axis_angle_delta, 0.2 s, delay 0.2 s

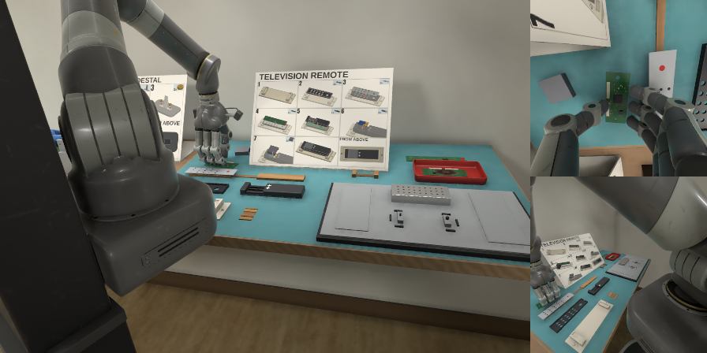R 536 357 36, 4 1 -100, -96 -27 -4, 32, tips 0 -29 176, 30 26 178, 0 26 178, -30 26 178. Base. Camera -167 -505 463, 66 62 -42, 66 -75 -8

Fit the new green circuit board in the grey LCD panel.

position: 0.0 0.0 -1.2; rotation: 0.50 -0.85 -0.18 0.1; gripper: 3.2; thumb: 0.0 0.0 0.0; index: 0.0 0.1 0.0; middle: 0.0 0.0 -0.1; ring: 0.0 0.1 0.0
base: 0.0 0.0 0.0
